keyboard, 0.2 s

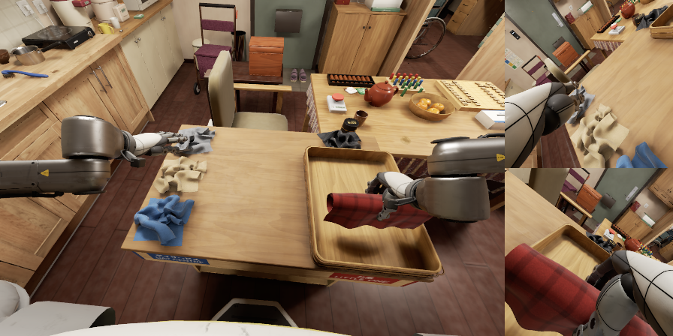R 348 515 295, 0 100 0, 9 0 100, 51, tips 11 5 134, 25 72 136, 7 71 136, -11 73 132. L -259 469 387, 0 100 1, -32 1 -95, 39, tips 30 -105 101, 29 -155 105, 5 -166 110, -19 -156 105. Base. Camera 642, 0 77 63, 100 0 0

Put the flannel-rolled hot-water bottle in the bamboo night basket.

R> d1 f12 w2 x15
